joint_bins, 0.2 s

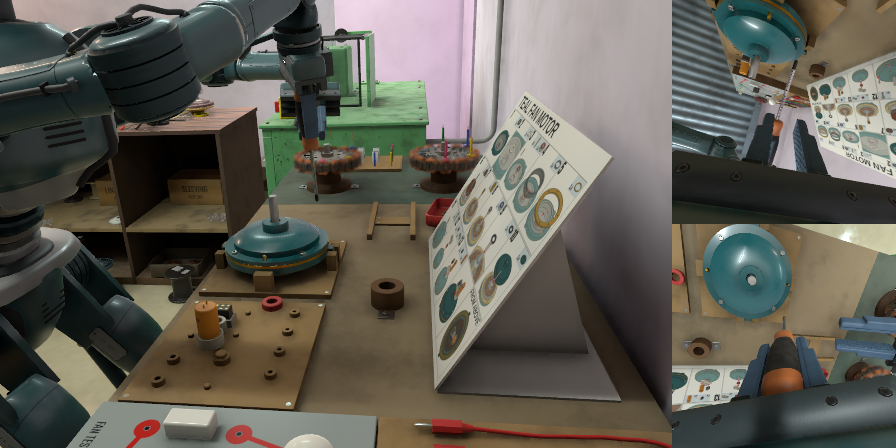R joints 97 5 -76 80 -82 92 -127, 446 86 224, 0 24 -97, -40 89 22, 29. L joints 78 76 -78 112 139 -51 -59, 432 183 194, 16 -87 -46, 98 21 -5, 24. Torso joints 333. Base. Camera 616 -747 386, -15 92 -36, 99 14 -5

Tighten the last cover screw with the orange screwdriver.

117 145 137 144 129 114 110 0 105 119 139 123 156 138 90 55 129 128 128 128
